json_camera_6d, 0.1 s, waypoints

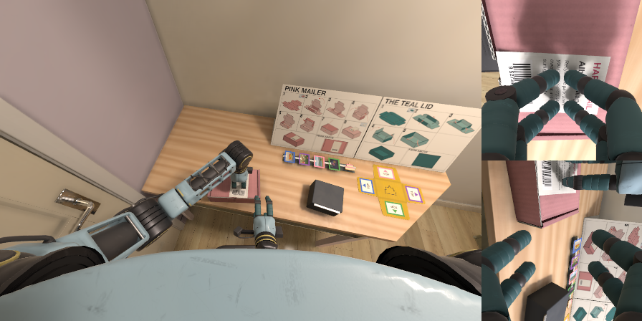R 73 166 622, 3 -42 91, 2 -91 -42, 58, tips 18 -37 132, 19 37 131, -19 37 131, -19 -37 131. L -6 86 742, 0 47 88, 3 -88 47, 3, tips 18 10 131, 19 -10 131, -19 -10 132, -19 10 132. Base. Head 0 60. Camera 775, 0 -50 -87
{"right": {"position": [0.073, 0.166, 0.622], "rotation": [-0.999, -0.030, 0.014, 0.021, -0.906, -0.422], "gripper": 0.058, "thumb": [0.018, -0.037, 0.132], "index": [0.019, 0.037, 0.131], "middle": [-0.019, 0.037, 0.131], "ring": [-0.019, -0.037, 0.131]}, "left": {"position": [-0.006, 0.086, 0.742], "rotation": [-0.999, -0.029, 0.016, 0.033, -0.881, 0.472], "gripper": 0.003, "thumb": [0.018, 0.010, 0.131], "index": [0.019, -0.010, 0.131], "middle": [-0.019, -0.010, 0.132], "ring": [-0.019, 0.010, 0.132]}, "base": [0.000, 0.000, 0.000], "head": [0.000, 1.046]}

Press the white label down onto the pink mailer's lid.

{"right": {"position": [0.078, 0.166, 0.619], "rotation": [-0.999, -0.033, 0.018, 0.023, -0.906, -0.424], "gripper": 0.058, "thumb": [0.018, -0.038, 0.131], "index": [0.019, 0.037, 0.131], "middle": [-0.019, 0.037, 0.131], "ring": [-0.019, -0.037, 0.131]}, "left": {"position": [-0.008, 0.124, 0.736], "rotation": [-1.000, -0.028, 0.013, 0.031, -0.877, 0.480], "gripper": 0.003, "thumb": [0.019, 0.009, 0.131], "index": [0.019, -0.009, 0.131], "middle": [-0.019, -0.010, 0.132], "ring": [-0.019, 0.009, 0.131]}, "base": [0.000, 0.000, 0.000], "head": [0.000, 1.041]}
